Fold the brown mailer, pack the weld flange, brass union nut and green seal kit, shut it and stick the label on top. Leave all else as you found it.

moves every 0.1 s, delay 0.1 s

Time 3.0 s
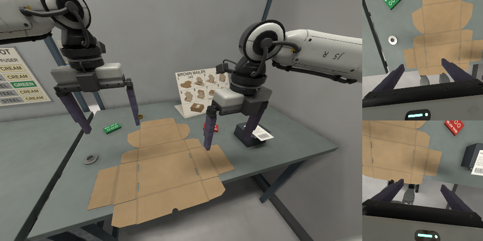C537 R534570319500600500596500527128e605516298 L446559325500600500596500528128e402503266

R498499499 L498499498
hold
L500500501
hold
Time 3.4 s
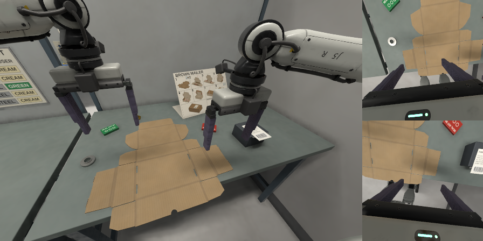C537 R534570319500600500596500527128e605515298 L446558325500600500596500528128e401503266

hold
R499501502500500500460 L499502501500500500460
R497507514500500500460 L493511504500500500460
R494515528500500500460 L485522509500500500460
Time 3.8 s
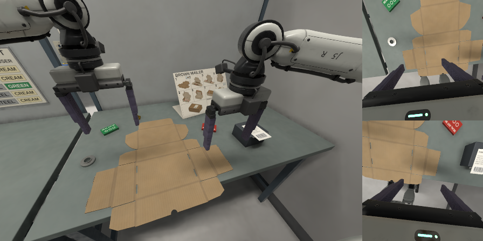C537 R534570319500600500596500527128e605516298 L446559325500600500596500527128e401503266

R491523542500500500460 L478534514500500500460
R489527550500500500460 L474541517500500500460
R488529554501500500460e475506518 L473544517500500500460
R488530555501500500460 L472544517500500500460
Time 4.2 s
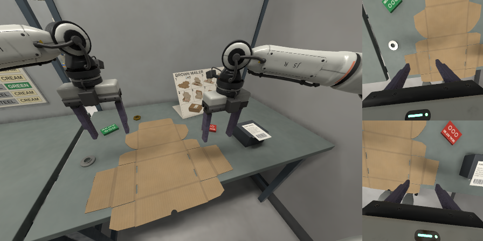C537 R530579336500600499596500527088e598519305 L437572331500600500596500527088e398511267

R489529555501500500460 L472544516501500500460
R489531554501500500460 L474545516501500500460
R490537548502500500460 L479547513501500500469e498520505
R492544538502500500460 L485549510
